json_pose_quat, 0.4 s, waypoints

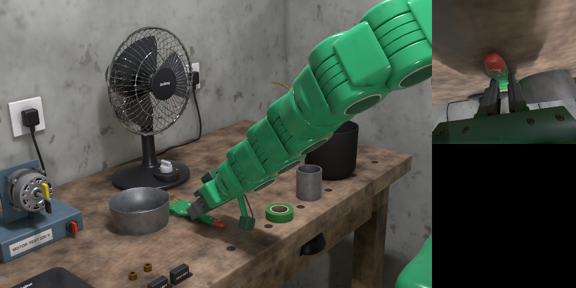R 573 269 22, 74 0 -67, 0 100 0, 18. Camera -173 984 523, 65 -68 -32, -73 -68 -4
{"arm": {"position": [0.573, 0.269, 0.022], "rotation": [0.407, -0.001, 0.914, -0.002], "gripper": 0.018}}

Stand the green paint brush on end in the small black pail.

{"arm": {"position": [0.561, 0.267, 0.077], "rotation": [0.402, -0.004, 0.916, -0.002], "gripper": 0.001}}
